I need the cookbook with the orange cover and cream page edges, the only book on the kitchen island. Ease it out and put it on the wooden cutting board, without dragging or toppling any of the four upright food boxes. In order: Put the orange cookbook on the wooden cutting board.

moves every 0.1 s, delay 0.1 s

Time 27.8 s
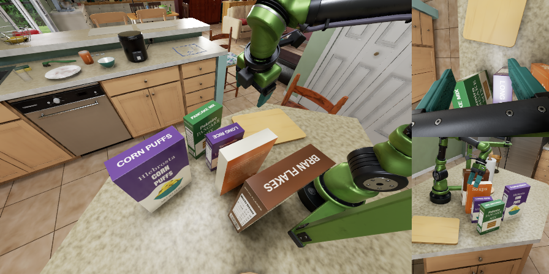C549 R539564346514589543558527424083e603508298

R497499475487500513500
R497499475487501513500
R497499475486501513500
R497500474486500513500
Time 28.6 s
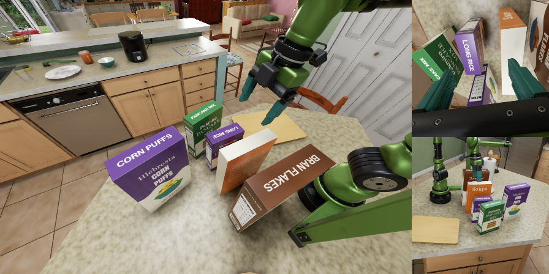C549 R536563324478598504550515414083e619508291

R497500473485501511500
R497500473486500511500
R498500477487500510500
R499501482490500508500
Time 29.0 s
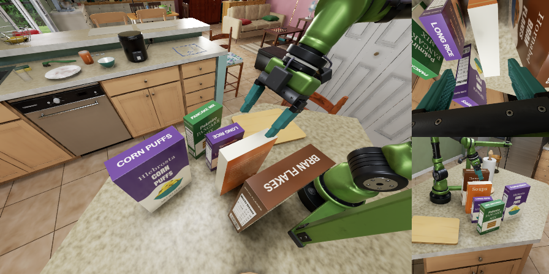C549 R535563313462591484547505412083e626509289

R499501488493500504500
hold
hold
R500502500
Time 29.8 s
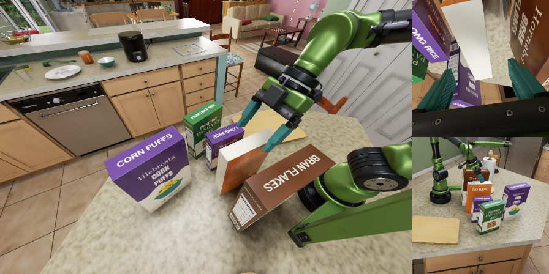C549 R533572308458588477547499412083e628509289

R494537498
R496531498500500501460
R497522499500500501460
R498514499501500500460
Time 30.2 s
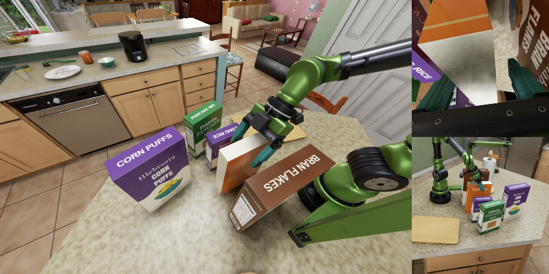C549 R531587307457587477547500412083e622508291

R499507500
R500503500500500500460
R500500500500500500462
R500500500
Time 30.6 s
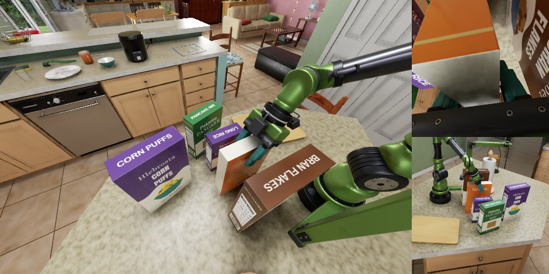C549 R530590307457587477547500412046e620508292

R500500500500500500500
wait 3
R502492500
R504483502
R510472507500501501500
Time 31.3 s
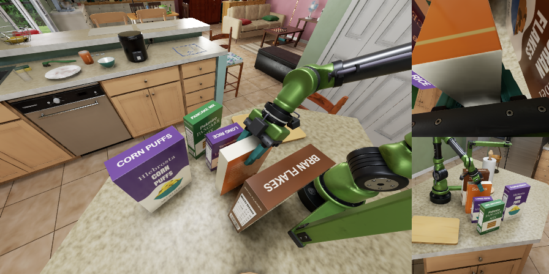C549 R531590307458588477547500412045e621508292

R520464512500503501500
R532464516500505501500
R540469520500506501500
R546477522500509502500
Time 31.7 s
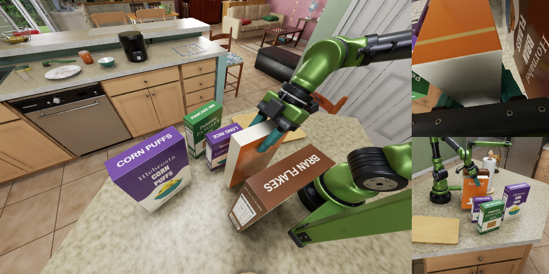C549 R539578311458588479544499410045e631510288

R548483524500512501500
R547490528500515501500
R543494533501517501500
R534497537501518501500
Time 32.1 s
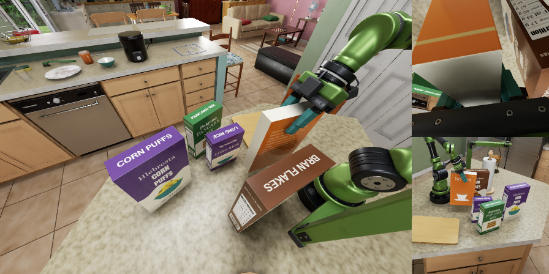C549 R559571321454588486528499404045e644516279

R525498541500519500500
R518498543500520500500
R515497544501520500500
R513497545501520500500
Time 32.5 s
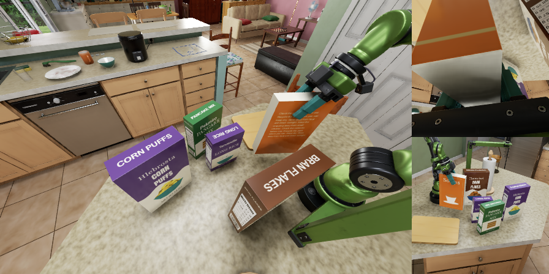C549 R570572338452587499501499400045e643516275

R512496545500520500500
R511496544500520500500
R511496543501519500500
R511498543501519500500
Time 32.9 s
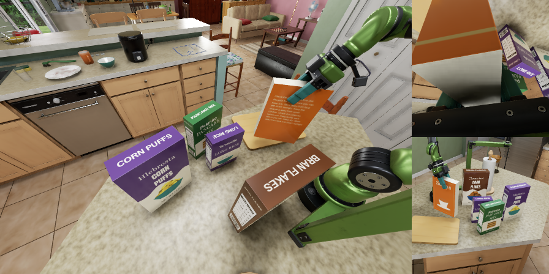C549 R575571357453587513472499404045e634512279

R511500543500520500500
R511504542500520500500
R510509539500519500500
R509515534500517499500
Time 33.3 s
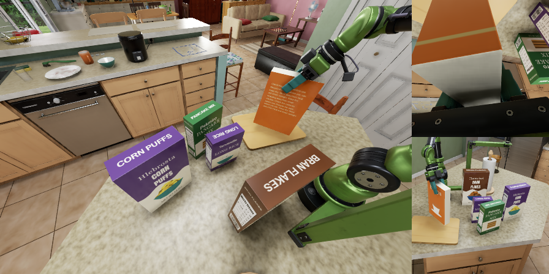C549 R580573375459587526446500416045e625509286

R508519528500514499500
R505519518500509500500
R503517509500505500500
R501511503
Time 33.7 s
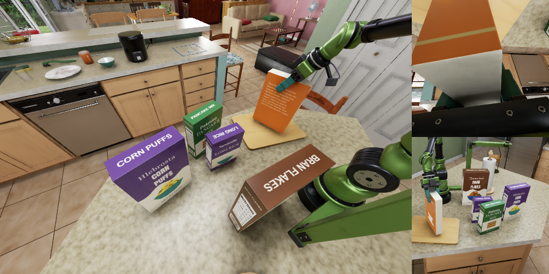C549 R583582387465587535430500429045e617508294

R501505500
R500500499
hold
hold
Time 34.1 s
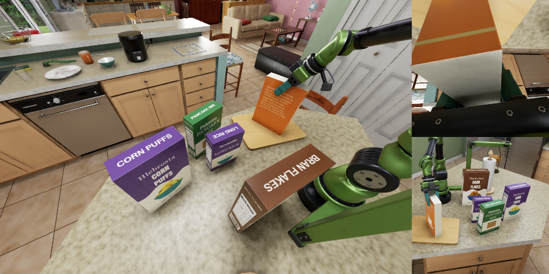C549 R583585388466587535428500430045e616507296

R500501500500500500520
hold
hold
hold
hold
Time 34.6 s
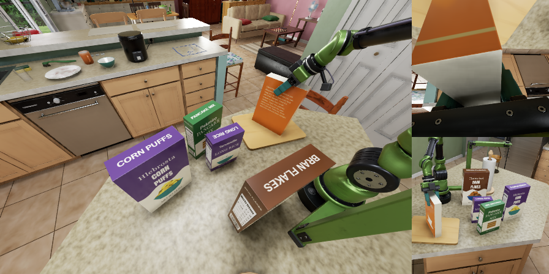C549 R583586388466587535429500430045e615507297

hold
hold
hold
R501494498500500500517
R503482496
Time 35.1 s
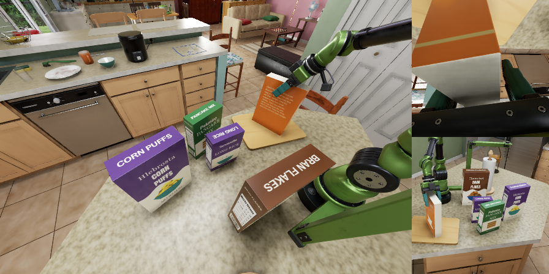C549 R583586388466587535428500430065e616507296

R507469493
R510460490499500499500
R512456488
R513456487498500499500
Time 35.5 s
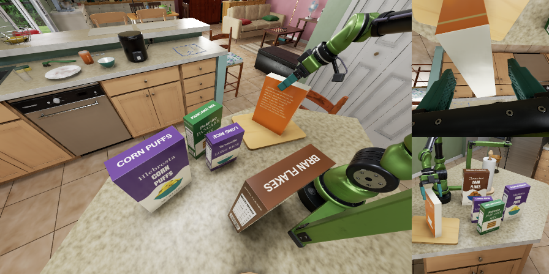C549 R586574385466587535429500430082e620508290

R513461487498500499500
R511468489
R508479492499500499500
R503491496
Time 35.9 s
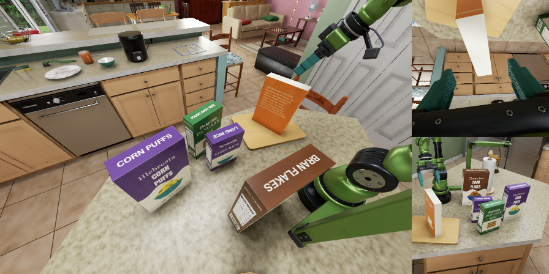C549 R591557380467588533428500430082e625509284

R500498499
hold
hold
hold
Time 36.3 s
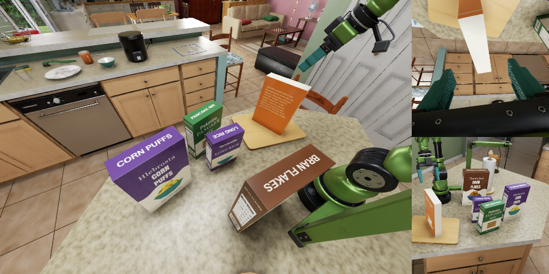C549 R592555379468589533428500430082e625509284

hold
hold
hold
hold
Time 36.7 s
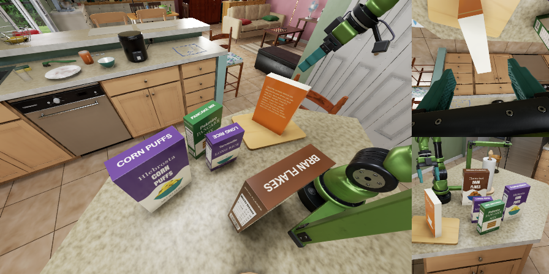C549 R592555379468589533428500430082e625509284

hold
hold
hold
hold
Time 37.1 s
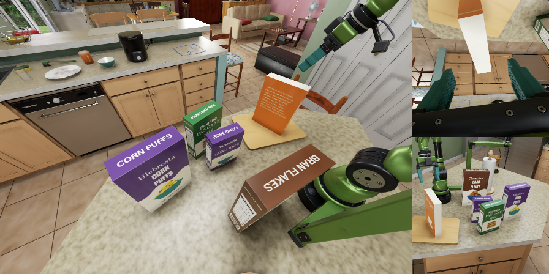C549 R592555379468589533428500430082e625509284

done
